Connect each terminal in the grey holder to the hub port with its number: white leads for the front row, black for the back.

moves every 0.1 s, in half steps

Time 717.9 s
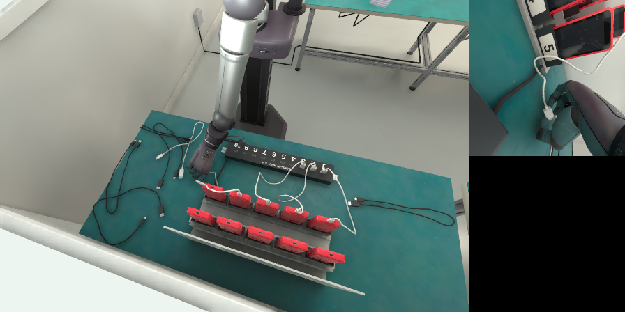C563 R452687330442581501486491401010t517528607i518565608m506543574r490540566l479539559e503563379

hold
R500498503502506511500
hold
hold
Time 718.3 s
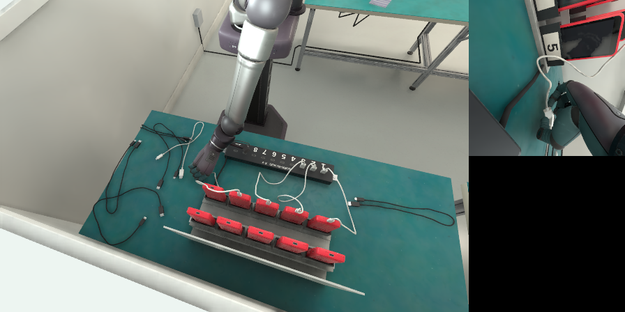C563 R452687330435576505481491402010t518529607i518565608m506543574r490540566l479539559e513566377

hold
hold
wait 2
R499500502
hold
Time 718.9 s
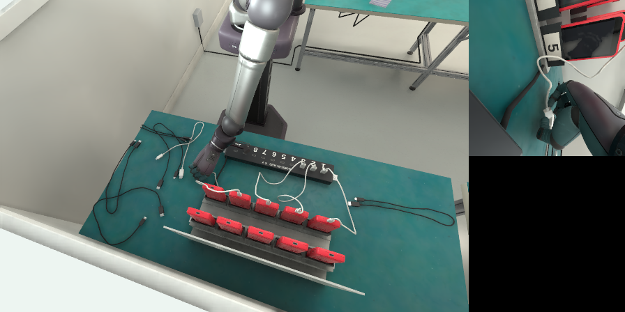C563 R452687330434575506481491402010t518529607i518565608m506543574r490540566l479539559e513567377

hold
R496498502515500493500
R496498499528498489500
R494498498539498484500
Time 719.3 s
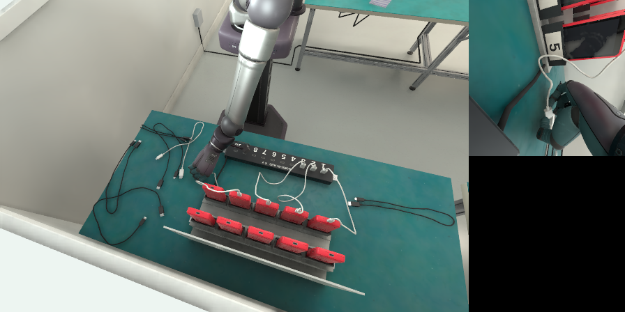C563 R452687330436576510481497402010t518529607i518565608m506543574r490540566l479539559e513566378

R497502498540498482500
R501500496
R504500495514498491500
Ri500501500
